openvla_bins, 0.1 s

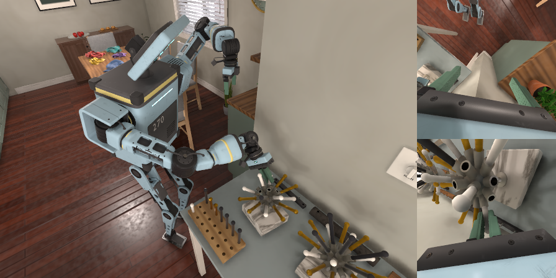R 275 185 961, 48 88 5, -56 26 79, 11. L 117 -278 1145, 6 77 64, 39 -61 69, 110. Base. Camera 1742, -6 -77 -64

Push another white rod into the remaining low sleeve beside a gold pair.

128 128 128 128 128 128 0 128 128 128 128 128 128 255 128 128 128
